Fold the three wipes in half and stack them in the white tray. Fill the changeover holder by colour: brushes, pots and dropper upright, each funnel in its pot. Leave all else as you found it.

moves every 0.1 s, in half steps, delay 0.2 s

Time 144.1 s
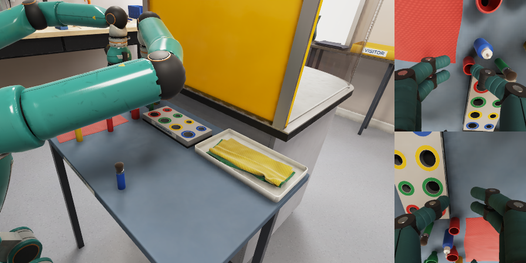C531 R470586445500600500431500427028t500477646i512522646m488522647e489541373 L437586476500600500569500573027t500523645i512478646m488478647e365533488

B500528500
B500526500
B500523500
B500521500
B500520500
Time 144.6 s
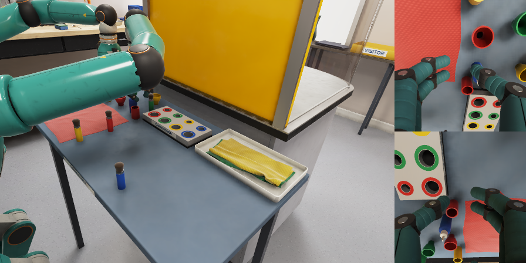C531 R460586454500600500431500427028t500477646i512522646m488522647e480541382 L427586485500600500569500573027t500523645i512478646m488478647e355533497

B500518500
B500515500
B500513500
B500510500
B500507500
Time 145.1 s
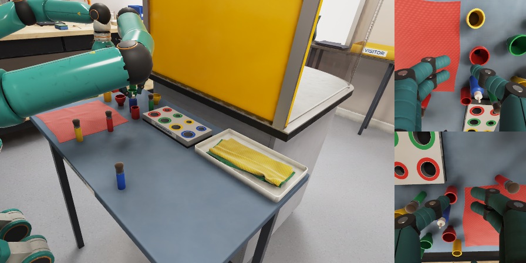C531 R453586461500600500431500427028t500477646i512522646m488522647e472541389 L420586492500600500569500573027t500523645i512478646m488478647e348533504

B500505500
hold
hold
hold
R474500488 L474500488
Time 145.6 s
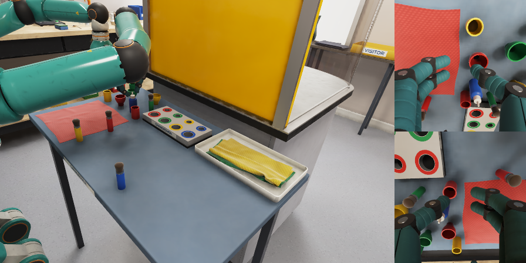C531 R451586463500600500431500427028t500477646i512522646m488522647e469541391 L418586494500600500569500573027t500523645i512478646m488478647e345533507

R444500477 L448500478m500501500
R434500471500502500500 L440500475
R440502475 L443502475500502500500
R447504477 L448502476498502501500
R450506477e498496501 L452502477
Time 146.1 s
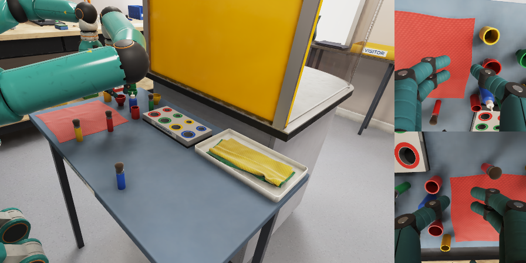C531 R440586458500600500431500428028t500477646i512522646m488522647e470541390 L408586489501600501569499573027t500523645i512478646m488478647e338532509

R454506479e497492503 L456504479
R458504481500502500500t500501500 L461506481t500499500m500501500
R463506481i500499500m500499500 L466506484500502500500m500501500
R469508484 L472506485m500501500
R476508486 L477508485m500499500
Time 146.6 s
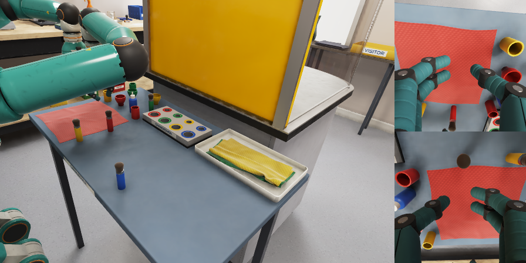C531 R427587452501600500430501428028t500477646i512522646m488522647e469540391 L396588484500600500569500572027t500522645i512478646m488479647e328531512

R481510487 L481510487m500499500
R484516487498502501500 L484516490498502501500
R488522489 L487522490
R489532491 L489532491
R491538492 L492538491
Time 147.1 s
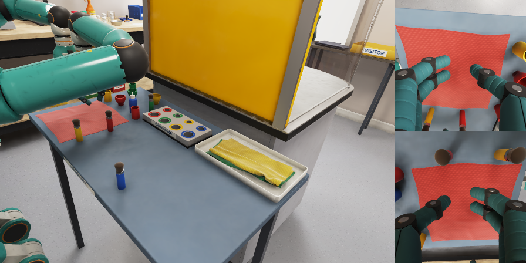C531 R421591448500600500430500429026t500478646i512521646m488521647e469542392 L390591480500600500571500571026t500522645i512478646m488479647e323532513

R492540494500502500500 L494538492500502500500
R496536495 L495536494e501508502
R497532497e505510496 L499532498
R500528500 L500528500
R500524500 L500524500
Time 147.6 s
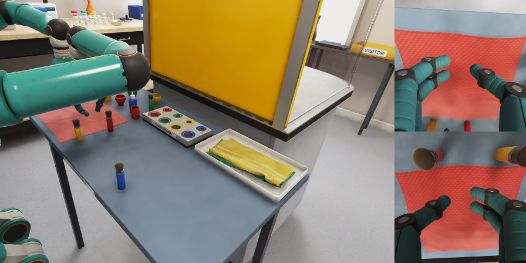C531 R419602447500600500429500430026t500478646i512521646m488521647e470547392 L388601478500600500571500570026t500522645i512478646m488479647e323536514

R500526500 L499524498
R500524500 L499522498
R500520500 L500518500
R500512500 L500510500
hold
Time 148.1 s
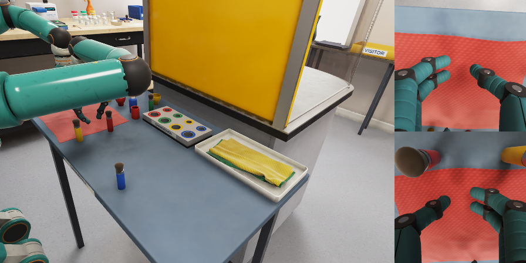C531 R419608447500600500429500430026t500478646i512521646m488521647e471550392 L388607478500600500571500570026t500522645i512478646m488479647e324539514

hold
hold
R499506498 L498508501
R497514497 L498516501
R497516497 L498516501498500501500
R499516498498500501500 L500514500
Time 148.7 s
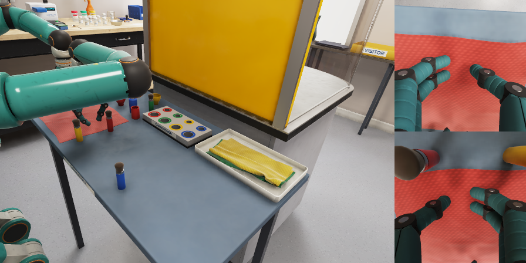C531 R419610446500600500429500430026t500478646i512521646m488521647e471551392 L388610478500600500571500570026t500522645i512478646m488479647e324540515

R500514500 L500514500
R500512500 L500512500
R500510500 L500510500
R500508500 L500508500
R500506500
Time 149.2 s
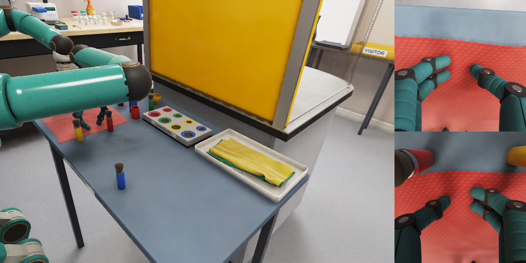C531 R419614446499600499429499430026t500478646i512521646m488521647e471553392 L388613478499600499571501570026t500522645i512478646m488479647e325542515

hold
Lt500501500
hold
Rt500504500i500497500m500496500 L500502500t500497500i500504500m500504500
Rt500505500i500496500m500495500 Li500505500m500505500
Ri500496500 Lt500496500m500505500
Rt500500499i500496500m500495500 Lt500495500i500505500m500505500
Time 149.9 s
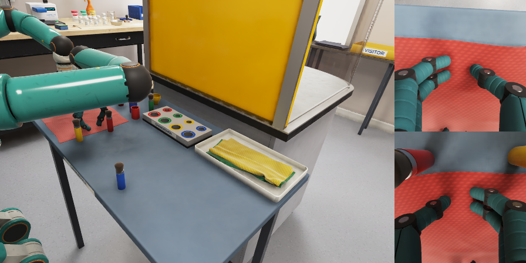C531 R419614446500600500429499430024t500479646i512520646m488521647e471553392 L388613478500600499571501570025t500522645i512480647m488480647e325542515

Ri500496501m500495500 Li500505500m500505500
Ri500496500m500495500 Lt500499500i500505500m500505500
Ri500495500m500495500 Lt500501500i500505500m500505500
Rt500499501i500495500m500494500 Li500505500m500505500
Ri500495500 Li500505500m500505500
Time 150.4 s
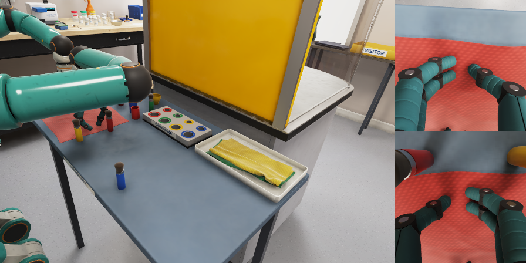C531 R419614446499600499429499430019t500479645i512514647m488515647e471553392 L388613479500600500571500570015t500520646i512487647m488487647e325542515

Ri500495500m500499500 Li500505500m500505500
Ri500495500 Li500505500m500506500
Ri500495500 Li500505500m500506500
Rt500499500i500494500 Li500506500m500506500
Ri500494500 Li500506500
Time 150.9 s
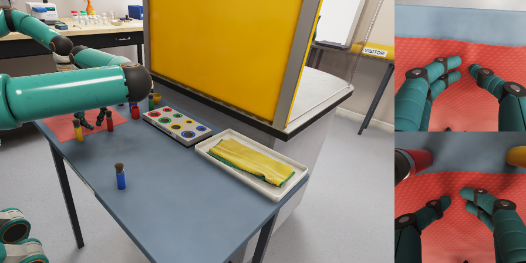C531 R419614446499600499429499430014t500479646i512507647m488514647e471553392 L388613478500600500571501570009t500521646i512494647m488495647e325542515

Rt500501500i500499499m500498499 Lt500495499i500502499m500504498
Rt500505499i500496498m500495499 Lt500491498i500504498m500506497
Rt500509498i500494497m500493498 Lt500490497i500504497m500507496
Rt500508498m500494498 Li500504498m500505498
Rt500507498i500496498m500494498 Lt500495498
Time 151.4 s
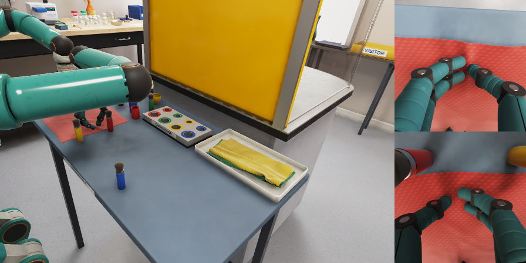C531 R419614446499600499429499430010t500480645i512503646m488512647e471553392 L388613479500600499571501570000t500516645i512500646m488501646e325542515

R500502500i500497499 Li500502499
Rt500503499m500496499 Li500502499m500502499
hold
Ri500498500m500497500 L500500500
Rt500502500m500498500
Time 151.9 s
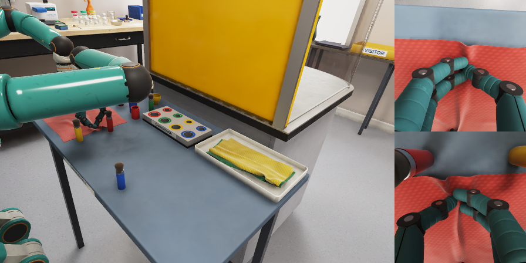C531 R419614446499600499429499430000t500488643i512498644m488506645e471554392 L388614478499600499571501570000t500512643i512502645m488503645e325542515

hold
Rt500503499i500497499m500498499
R500502500t500503499m500498499 L500502500
hold
Ri500497499
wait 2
Rm500498500
hold
Rt500503499i500497499
Rm500498499
L500500500
R501494502t500503500i500501500m500500499 L500494500t500498500i500498500m500498500
R501488502t500500501i500509501m500505501 L501486502t500500502i500491502m500490502
R501490502t500498502i500515501m500509502 Lt500502502i500486502m500485502
R501496502t500496502i500514501m500509502 L501496502i500488502m500487502
